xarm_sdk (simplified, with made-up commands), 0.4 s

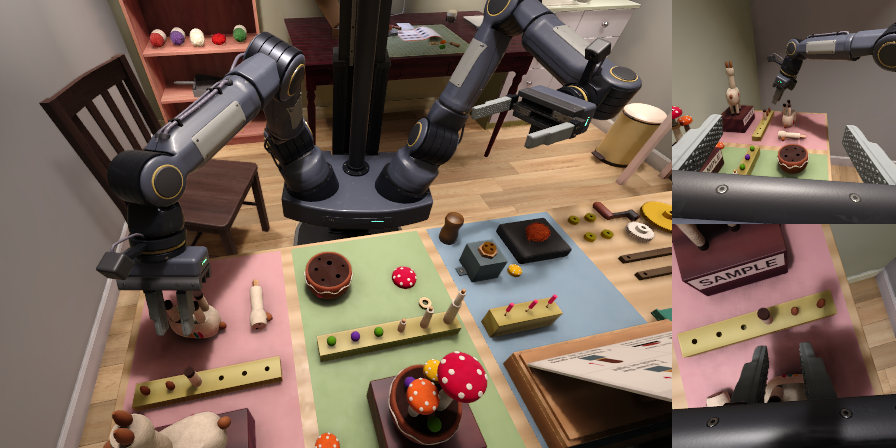R 645 -308 116, 44 1 -90, 1 -100 0, 28. L 392 199 315, 38 -92 -7, -92 -37 -13, 110. Base. Camera 881 -75 591, -69 1 -73, -1 100 2
right.set_servo_cartesian([644.7, -308.1, 116.1, -180.0, -26.1, 0.8])
right.set_gripper_position(217)
left.set_servo_cartesian([392.0, 198.6, 314.5, -118.5, -81.5, -129.2])
left.set_gripper_position(850)
base.move(0.0, 0.0, 0.0)

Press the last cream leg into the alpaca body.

right.set_servo_cartesian([676.2, -285.8, 88.6, -179.9, -26.9, 0.6])
left.set_servo_cartesian([391.7, 198.4, 314.7, -118.1, -81.4, -129.6])
base.move(-0.1, 0.1, 0.0)
